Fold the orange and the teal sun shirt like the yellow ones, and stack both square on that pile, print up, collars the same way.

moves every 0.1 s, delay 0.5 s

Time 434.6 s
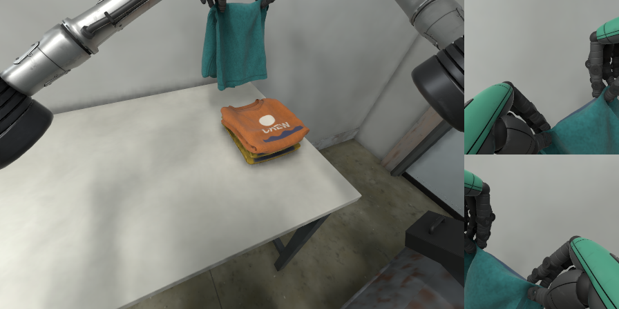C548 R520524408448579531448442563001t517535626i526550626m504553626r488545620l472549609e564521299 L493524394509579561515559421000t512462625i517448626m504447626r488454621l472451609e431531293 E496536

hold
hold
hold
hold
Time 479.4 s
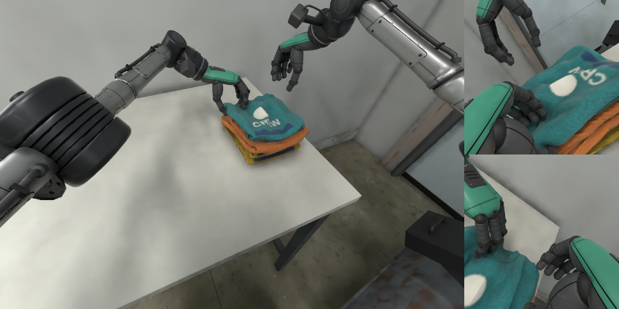C548 R536565380493600497459500591047t515516624i521578626m504578626r488578621l473581610e590541290 L501584374526596490408522469040t515480624i521426625m504426626r487426622l473424610e453537293 E496536

L495497497503499494500
L496496497503499494500
L497496497503499494500
L497495498503499495500
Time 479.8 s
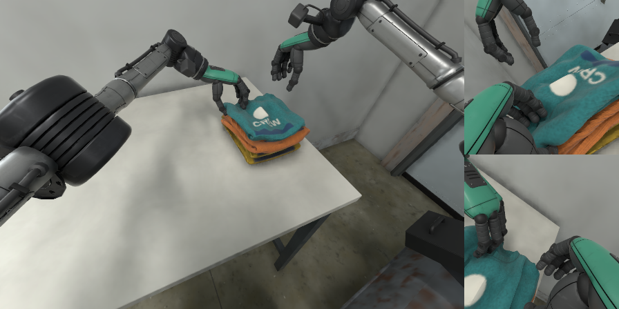C548 R536565380493600497459500591047t515516624i521578626m504578626r488578621l473581610e590541290 L501584375528596491408524468040t515480624i521426625m504426626r487426622l473424610e450539293 E496536

L495494498502499497500
L493492498501499499500
L493493497501499500500
L493492497501499501500
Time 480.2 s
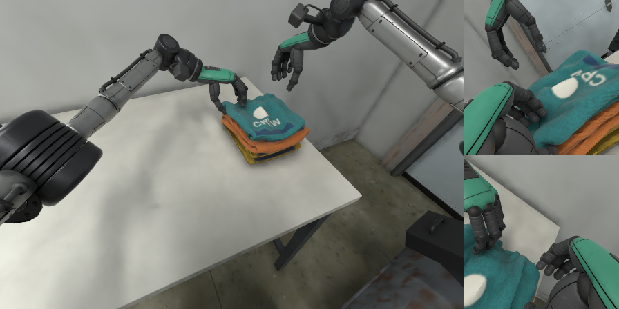C548 R536565380493600497459500591047t515516624i521578626m504578626r488578621l473581610e590541290 L500582374536593496411533468040t515480624i521426625m504426626r487426622l473424610e438548292 E496536

L493492497501499501500
L493492498
L493492498501499501500
L493492498
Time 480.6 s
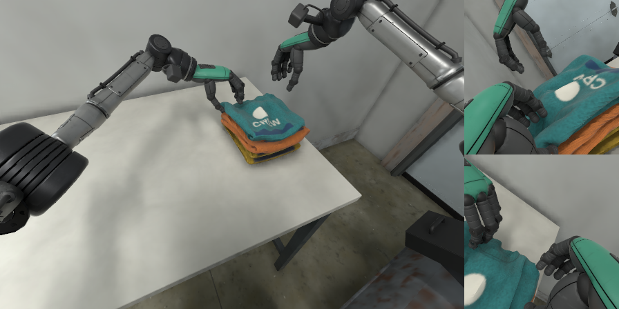C548 R536565380493600497459500591047t515516624i521578626m504578626r488578621l473581610e590541290 L497579373538593499412536468040t515480624i521426625m504426626r487426622l473424610e432551290 E496536

L493492497501499501500
L492491497501499501500
L488490498501499502500
L484488498501498504500
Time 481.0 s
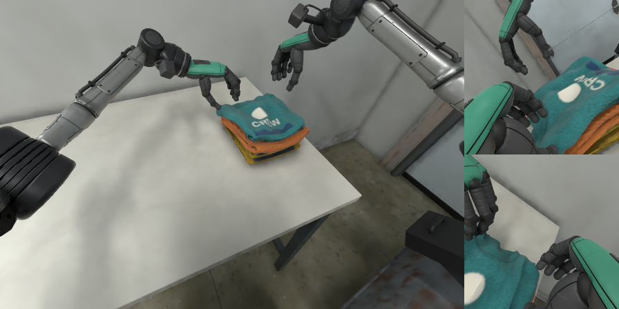C548 R536565380493600497459500591047t515516624i521578626m504578626r488578621l473581610e590541290 L494576373537593501412535467040t515480624i521426625m504426626r487426622l473424610e428551289 E496536

L482487498502498504500
L481487498502498504500
L481487498502498505500
L482487497501498505500
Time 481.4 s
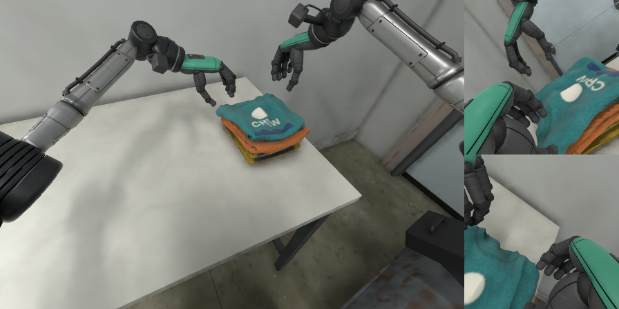C548 R536565380493600497459500591047t515516624i521578626m504578626r488578621l473581610e590541290 L490572372535594503412533466040t515480624i521426625m504426626r487426622l473424610e423551288 E496536

L482488497501498504500
L483488498502498504500
L489492499
hold
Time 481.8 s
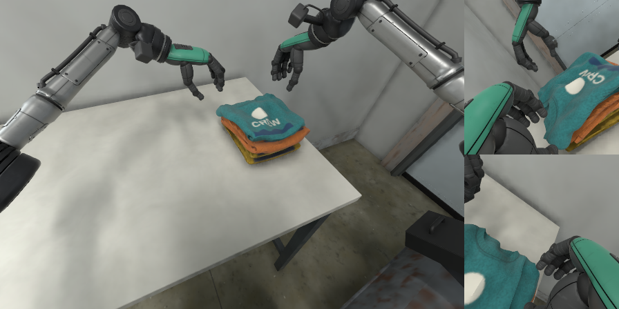C548 R536565380493600497459500591047t515516624i521578626m504578626r488578621l473581610e590541290 L482567371528596507411529464040t515480624i521426625m504426626r487426622l473424610e417549287 E496536

hold
hold
hold
R503496491502501500500t500497501i500503500m500503500r500503500l500503500 L495497491500495500500t500502500i500498500m500498500r500497500l500497500
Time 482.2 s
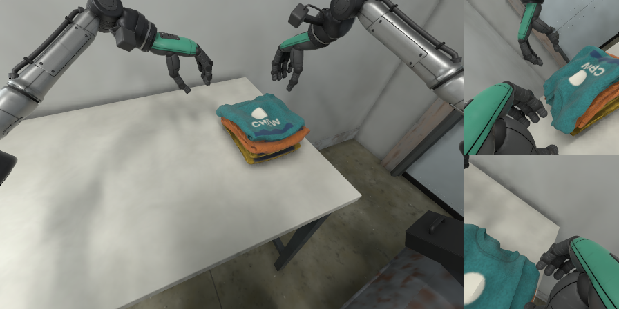C548 R536565380493600497459500591047t515516624i521578626m504578626r488578621l473581610e590541290 L475562371523597510411525462040t515480624i521426625m504426626r487426622l473424610e413547286 E496536

R507493484504501500500t500492501i500508500m500508500r500508500l500508500 L491495482500491500500t500508500i500492500m500492500r500492500l500492500
R508492480504501500500t500487501i500513500m500514500r500513500l500512498 L489494477500490500500t500513500i500487500m500487500r500487500l500487499
R508492480504501501500t500484500i500516500m500517500r500515500l500514496 L489495477500489500500t500517500i500483500m500484500r500484500l500488498
R508493481504501501500t500482499i500514500m500518500r500518500l501510496 L489495478500489500500t500518500i500482500m500483500r500483499l500488497
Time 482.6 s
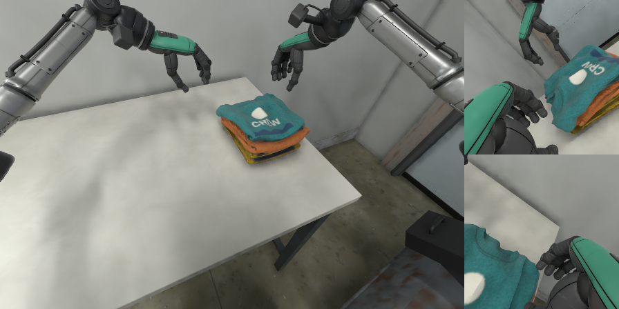C548 R536565380493600497459500591047t515516624i521578626m504578626r488578621l473581610e590541290 L475562370523597510411525462040t515480624i521426625m504426626r487426622l473424610e413547286 E496536

R508493482504502500500t500484498i500515499m500515500r500516500l499512494 L489495479500490500500t500518499i500486500m500482499r500483500l500488495
R508493481503502500500i500510498m500510499l500508496 L489495479500490500500t500514498i500490499m500486499r500486500l500489495
R508493481503501501500l499506497 L490495478499490499500i500494499l500492496
R508492481503501501500 L490495478499490499500t500504499i500495499
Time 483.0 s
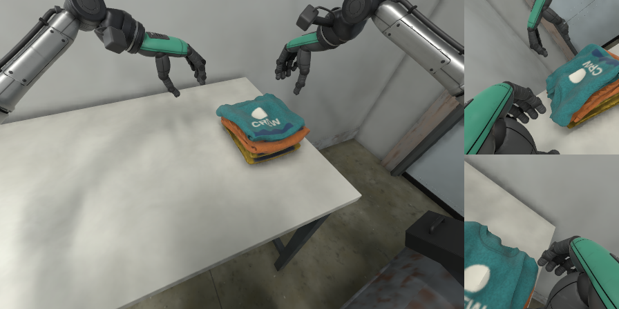C548 R539562373493600503461494592072t515503625i521591626m504591626r488591622l473592608e599543284 L471560362521597513417525449064t515492624i521413625m504413626r487413622l472411609e401550278 E496536

R508493481503501500500 L489495479500490500500
R508493482504501500500 L489495479500489500500
R508493482504501501500 L489495479500489500500
R508493481503501501500 L490494479500490500500
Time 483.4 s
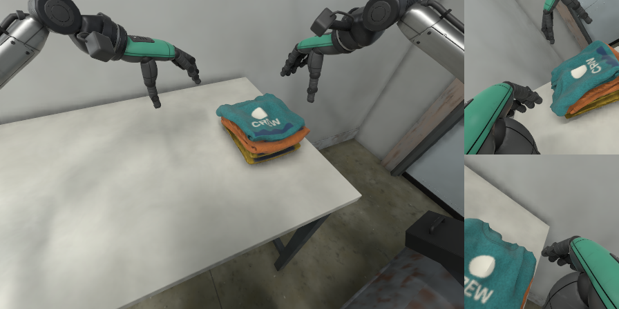C548 R542559365492599510463488592096t515488623i521604625m504606625r488606622l472603603e607543276 L466558353519597517426525437096t515511623i521398625m504395625r487394622l473400605e392550270 E496536

R508493481503501500500 L490494479499490500500
R508493482504501500500 L489495479499490500500
R508493482504502500500 L489495479500490500500
R508493481503502501500 L489495479500489500500
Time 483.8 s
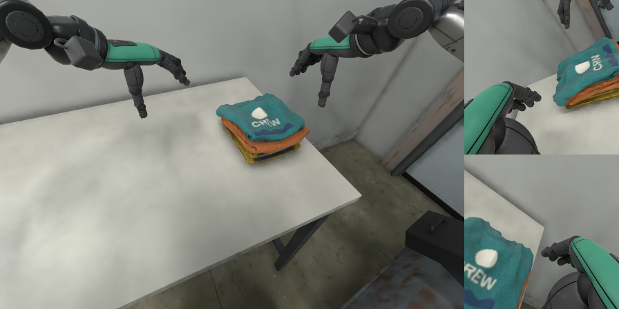C548 R546556357492598516465482592096t515488623i521604625m504607625r488607622l472604602e613541268 L461556344517597520438526426096t515513623i521394624m504394625r487393622l472396602e384548261 E496536

R507494482503501501500 L490495480499490500500
R504496489 L494497487499494501500
hold
L500500501500500500500
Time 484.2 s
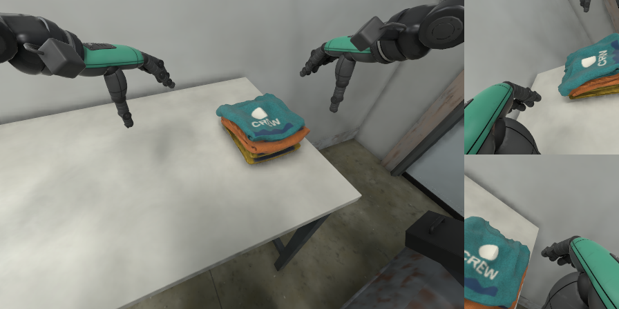C548 R549553350492597522467477592096t515488623i521604625m504607625r488607622l472604602e619539259 L456554335514597522450526417096t515513623i521394624m504394625r487393622l472396602e378545252 E496536

R500500501
hold
hold
hold
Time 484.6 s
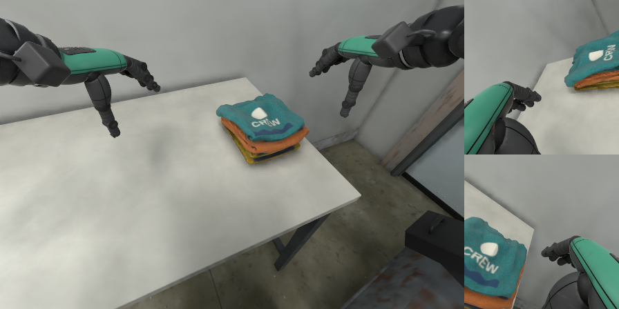C548 R551551345491596525468473591096t515488623i521604625m504607625r488607622l472604602e621537254 L453552330511597523458526413096t515513623i521394624m504394625r487393622l472396602e376543248 E496536

hold
L500499499
hold
hold
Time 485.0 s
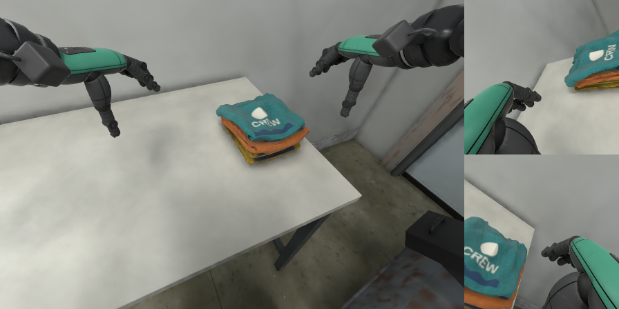C548 R551551345491596525468474591096t515488623i521604625m504607625r488607622l472604602e621537254 L453552330511597523458526413096t515513623i521394624m504394625r487393622l472396602e376543248 E496536

hold
hold
hold
hold
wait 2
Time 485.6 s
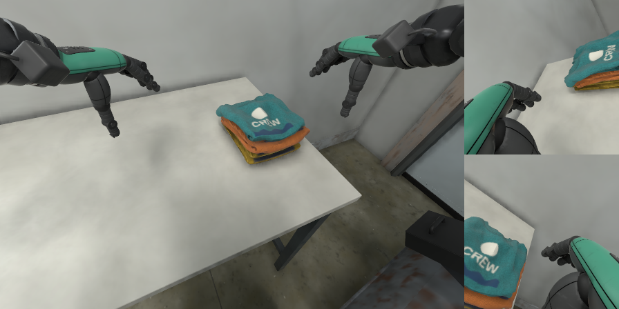C548 R551551345491597525468474591096t515488623i521604625m504607625r488607622l472604602e621537254 L453552329511597523458526413096t515513623i521394624m504394625r487393622l472396602e376543248 E496536

hold
hold
hold
hold
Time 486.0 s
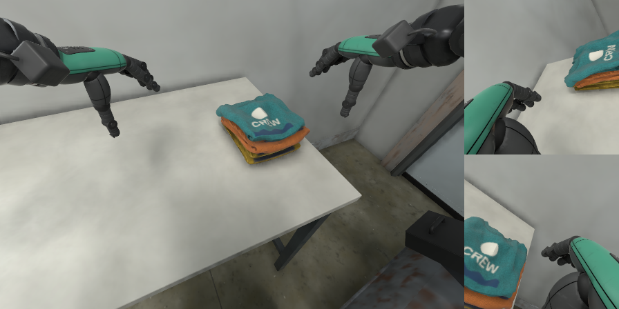C548 R551551345491597525468474591096t515488623i521604625m504607625r488607622l472604602e621537254 L453552329511597523458526413096t515513623i521394624m504394625r487393622l472396602e376543248 E496536

hold
hold
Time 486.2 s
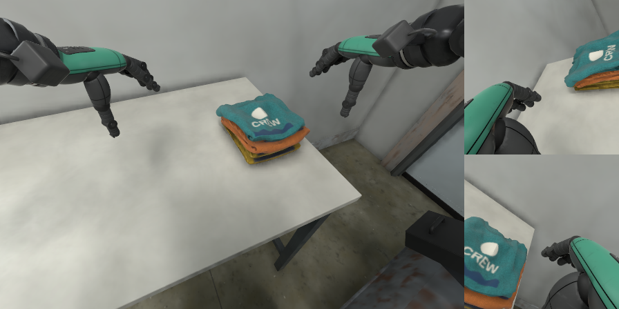C548 R551551345491597525468474591096t515488623i521604625m504607625r488607622l472604602e621537254 L453552329511597523458526413096t515513623i521394624m504394625r487393622l472396602e376543248 E496536

hold
hold
hold
hold
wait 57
done
